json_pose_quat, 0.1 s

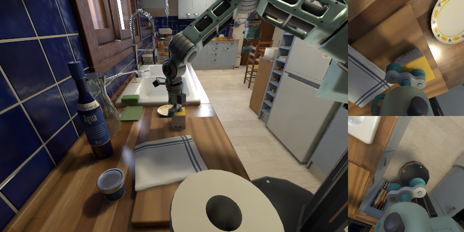R 457 39 287, 0 0 -100, 0 -100 0, 40. L 540 478 84, 0 0 -100, 0 -100 0, 0. Camera 135 896 410, 61 -62 -50, -72 -69 -2
{"right": {"position": [0.457, 0.039, 0.287], "rotation": [0.000, -1.000, 0.000, 0.000], "gripper": 0.040}, "left": {"position": [0.540, 0.478, 0.084], "rotation": [0.002, 1.000, 0.001, 0.001], "gripper": 0.000}}

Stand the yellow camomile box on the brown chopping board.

{"left": {"position": [0.540, 0.478, 0.082]}}
